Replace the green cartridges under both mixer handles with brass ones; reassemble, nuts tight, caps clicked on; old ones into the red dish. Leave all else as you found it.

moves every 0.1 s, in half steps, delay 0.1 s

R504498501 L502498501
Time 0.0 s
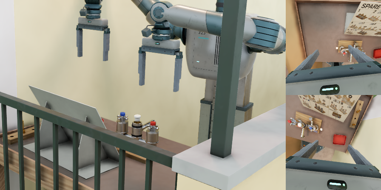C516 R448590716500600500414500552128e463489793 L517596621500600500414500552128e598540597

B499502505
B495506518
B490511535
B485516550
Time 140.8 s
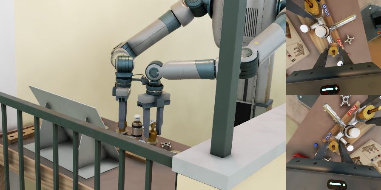C516 R484655684500600500501500400048e481591769 L516655657500600501580499560048e600575649

R502496501500360500500 L504498499500500500500
R502496501500358500500 L504498499500546500500
R502498499500358500500 L504498499500590500500
R502498501500358500500 L504498499500624500500
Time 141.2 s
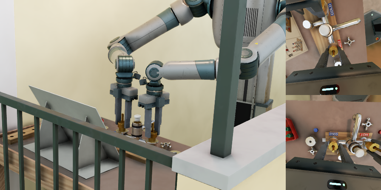C516 R485655684500600500574500433048e477584768 L516655657500600501578499563039e600575649

R504498499500360500500 L504498499500636500500
R502496501500360500500 L504498501500640500500
R502498501502360499500 L502498501500642500500
R502496499502360499500 L502498501500642500500
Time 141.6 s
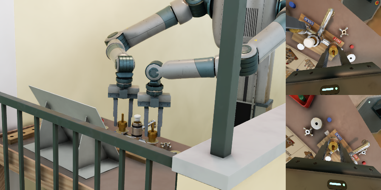C516 R485656684500600500599500510048e474578768 L516655657501600500600499492039e599571648

R502498501502358499500 L502498501500642500500
R502496501500358500500 L504498499500640500500
R502498501500360500500 L504498499500640500500
R502498501500360500500 L504498499500640500500
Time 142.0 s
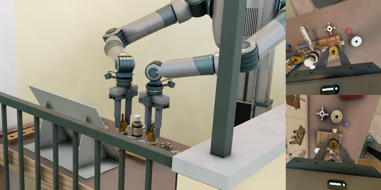C516 R485655684500600500559500581048e471574766 L516655657501600500561500421039e598568647

R504498499500360500500 L504498499500642500500
R502496499500358500500 L504498499500642500500
R502496499502358499500 L502498501500642500500
R502496501502360499500 L502498501500640500500
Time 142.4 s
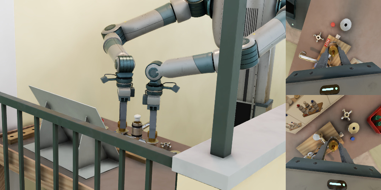C516 R485656684500600500480500598048e470570766 L516655657500600500482500402039e597565646

R502498501500366500500 L502498501500640500500
R502498501500402500500 L504498499500640500500
R502498501500442500478 L504498499500642500500
L504498499500642500500
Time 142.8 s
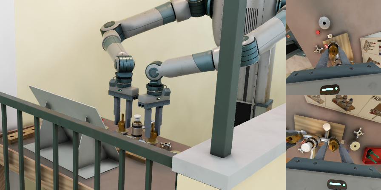C516 R484655684500600500417500556048e468566765 L516655657500600500415500447039e597562645

R502496499500500500500 L504498499500642500500
R502498499500546500500 L502498501500642500500
R502498499500592500500 L502498501500640500500
R502498499500624500500 L502498501500640500500
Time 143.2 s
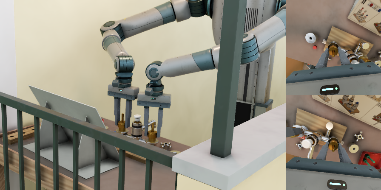C516 R485655684500600500416500554039e468566765 L516655657500600500404500528039e596560645

R502498501500636500500 L504498501500634500500
R502498501500640500500 L504498501500600500500
R502498501500642500500 L504498501500558500510
R502498501500642500500 L504498499500524500509
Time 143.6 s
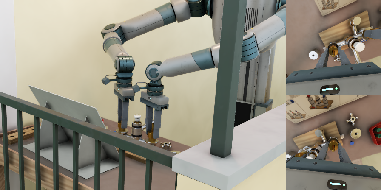C516 R485656684500600500476500597039e470570765 L516655657500600500450499586039e596559645

R502498501500640500500 L502498499500500500500
R502498501500640500500 L502496501500456500500
R502498501500640500500 L503496503500410500500
R502498501500642500500 L503496503500376500500
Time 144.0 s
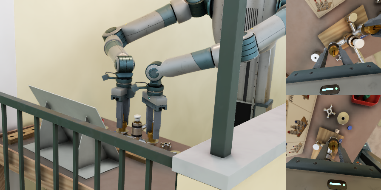C516 R485656684500600500555500583039e471574767 L516655656500600500453500588048e596559645

R502498501500642500500 L502498501500362500500
R502498501500642500500 L502498501500360500500e501520510
R503498503500642500500 L504498501500358500500
R503498503500640500500 L504498501500358500500
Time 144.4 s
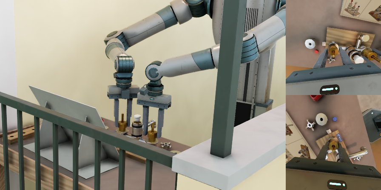C516 R484656683500600500599500515039e474578767 L515655656500600500405500531048e596560645

R503498503500640500500 L504498501500358500500
R503498503500640500500 L504498501500360500500
R505498503500642500500 L504498501500360500500
R505498503500642500500 L502498501498360501500
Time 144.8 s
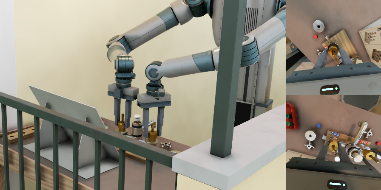C516 R484656684500600500577500437039e477584768 L516655656500600500413500451048e597563645

R504498501500642500500 L502496501498358501500
R504498501500640500500 L503496503500358500500
R504498501500640500500 L504496501500360500500
R504498501500640500500 L504498501500360500500
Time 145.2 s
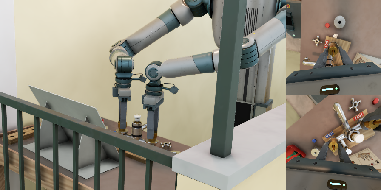C516 R484656684500600500505500400039e481590769 L516655656500600500478500402048e597565646

R504498501500634500500e538548494 L504498501500360500500
R504498501500600500500 L504498501500358500500
R504498501500558500510 L502498501498358501500
R504498501500524500509 L502498501498358501500
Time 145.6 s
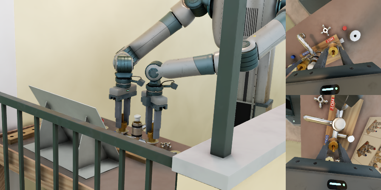C516 R484656684500600500434500425039e486597768 L516655657501600501557500418048e598568647

R504498501500500500500 L503498503500360500500
R502496499500456500500 L502498501500360500500
R502496499500408500500 L502498499500360500500
R502496499500376500500 L504498499500358500500
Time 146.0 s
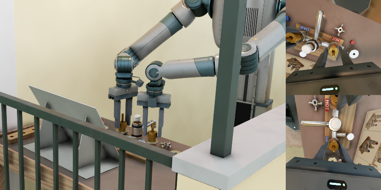C516 R485656684501600500431500427048e487598768 L516655657500600501599500488048e599571648

R502498501500362500500 L504498501500366500500
R502496501500360500500 L504496501498402501500e500520515
R502496501498360501500 L502498501498444501478
R502496501500360500500 L503498503500476500500
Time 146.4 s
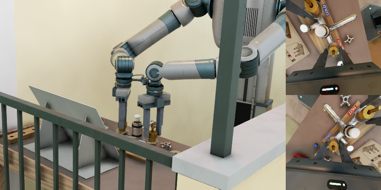C516 R485656684500600501490501400048e481590768 L516655656500600501583500555048e600574649

R502498501500366500500
R502498501500406500500
R502498501499450498500
hold
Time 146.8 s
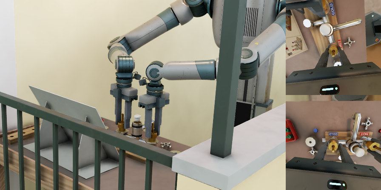C516 R485656684500600500570501428048e477584768 L516655657500600500573500568039e600575650

hold
hold
hold
R502498499500454500500 L502498501500546500500
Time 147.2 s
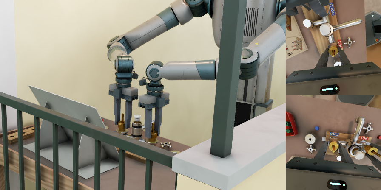C516 R485656684501600500575500434048e477584768 L516655657500600500573500568039e600575650

R502498499500408500500 L502498501500594500500
R502496499499372502500 L502498501500628500500
R502496501500362500500 L502498501500638500500
R502496501500360500500 L502498501500640500500
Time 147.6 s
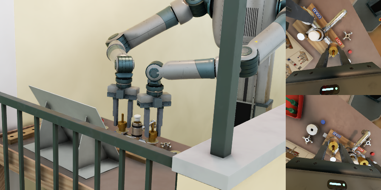C516 R485656684500600500598500480048e475581768 L516655656500600500597500523039e600573649

R501498502500360500500 L502498501500642500500
R502498501500360500500 L502498501500642500500
R502498501500358500500 L504498501500640500500
R502498501500358500500 L504498501500640500500
